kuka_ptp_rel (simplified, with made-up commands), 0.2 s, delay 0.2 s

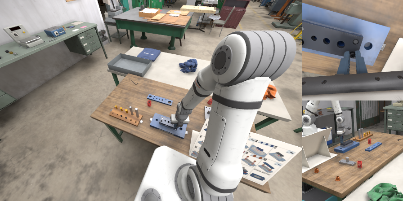R joints -27 25 142 0 14 5, 348 146 82, -1 -1 -100, 38 -93 0, 12. Torso joints 582. Base. Camera -9 182 767, 56 26 -78, 42 -91 0

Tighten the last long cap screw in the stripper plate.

PTP_REL {A1 -0.26, A2 0.14, A3 -0.32, A4 -1.02, A5 0.62, A6 26.66}
GRIP(0.4)
